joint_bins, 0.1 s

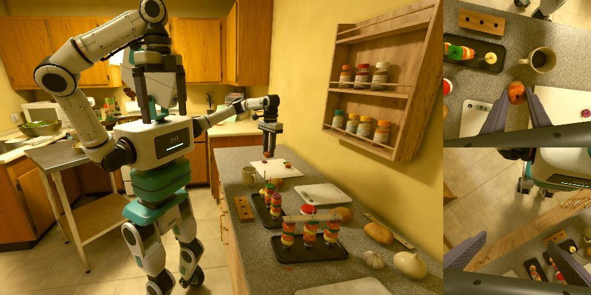R joints 169 24 -128 75 -26 115 -139, 323 -185 1383, 0 0 -100, 0 100 0, 128. L joints 122 55 -106 93 -72 100 -83, 464 324 1116, 0 1 -100, -87 50 0, 34. Torso joints 391. Base. Camera 779 -590 1487, -51 79 -33, 84 54 -2

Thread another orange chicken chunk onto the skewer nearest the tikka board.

128 128 128 128 128 128 128 255 125 116 131 125 130 126 122 65 128 128 128 128
